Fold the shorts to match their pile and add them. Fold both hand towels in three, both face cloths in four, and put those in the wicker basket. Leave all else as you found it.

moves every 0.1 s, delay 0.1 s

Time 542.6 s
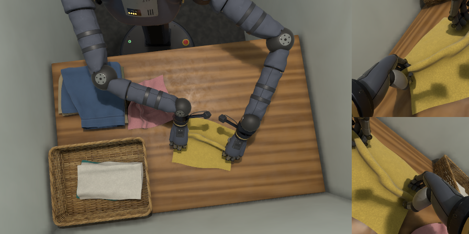C584 R509788254500600496493496400041t515516624i521572625m504572625r488571622l472575610e434734310 L559789244498600495534505594000t518450616i521436623m504435622r487429622l472427609e595722341

Rt501507499i500496499m500498499r500495500l500493500 Lt501490496i499514497m500506500r500507500l500507500
Rt502524495i500488497m500493498r500494500l500493500 L500501499499500500500t500492498i499513497r500506500l500506500
R500503499499500500500t504538486i499480493m501489496r500495500l500493500 Lt500494498i499512497
R500502500t504540482i499478492m501487496 L500501500499500500500t500491497i499513496m501506499r500503500l500504500
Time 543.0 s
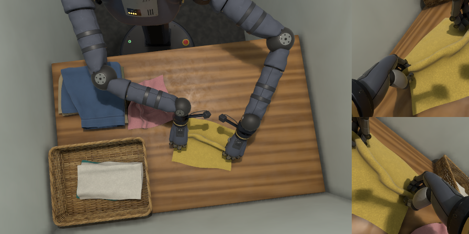C584 R508788254500600495493495400019t516531622i521563624m504566624r488565622l472567610e434734310 L559789244498600494534506594000t517451618i521436625m504438624r487437622l472435609e595722341

R500500500498500500500t503528486i499483494m500488497r500495500l500495500 Lt501489495i499515495m501507498r500503500
R500500500t503525487i500483494m500490497r500495500l500495500 L500501500499500501500t501485493i499517494m501508498
Rt503526486i500481493m500489497r500494500l500495500 Lt503478487i499522492m500510496l501502500
R500501500499500500500t504528484i500479492m501488496r500495500l500495500 L500501500499500500500t503477486i499523491m500511496r500501499
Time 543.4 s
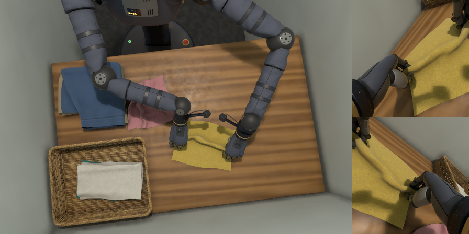C584 R509789254500600493493493400003t517541620i520558623m504560623r488559622l472561610e434735310 L559789244497600493534508594000t517451618i520436625m504438624r487441622l472438609e595722342

Rt504529484r500496500l500496500 Lt503476485r500501500
Rt504530483i499478491m501487495r500496500l500496500 Li500524490m501511495r500502500l500501500
Rt502532482m500486495r500496500l501496500 Lt504476485i501525490m501512495l500501500
hold
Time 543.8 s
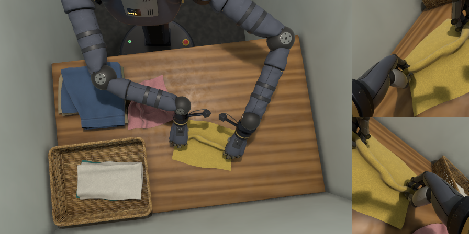C584 R509788254500600492493492401002t520540621i526556624m505558624r488554622l472556610e434735310 L559789244497600492534508594000t516450618i518436625m503439624r487442622l473440609e595722342

Rt502533481i495477490m501486495r500497500l500497499 Lt505476485l500501500
R499501500t503534480i495476489m502486494
Ri496475489r500498500l500498500 Lr500501500
Ri498475488m500486493r500498499l500498500
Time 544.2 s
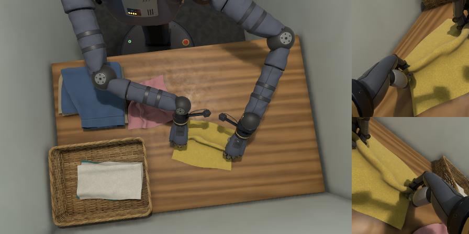C584 R509788254500600492494492401001t518540622i521556625m505556625r488551622l472553609e434735310 L559789244497600492534508594000t516450618i518436625m503439624r487443622l473441609e595722342

Rt503536479i497475488m500485493
Ri497475488r500498500 Lt505475484
Ri497474488l500499500
Rm498485493
Rt503537478r500499500l500499500
